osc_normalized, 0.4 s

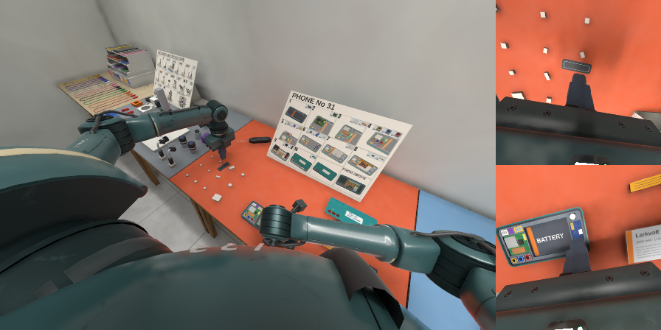R 318 48 27, 30 -4 -95, -16 -99 -1, 0. L 503 376 64, 0 0 -100, 96 -29 0, 0. Base. Head 28 47. Camera 99 38 560, 60 32 -73, 47 -88 0

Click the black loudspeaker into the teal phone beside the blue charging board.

[0.000, -0.010, -0.023, 0.046, 0.356, 0.001, 1.00, 0.000, 0.000, 0.000, 0.000, 0.000, 0.000, 1.00, 0.000, 0.000, 0.000, 0.000, 0.000]
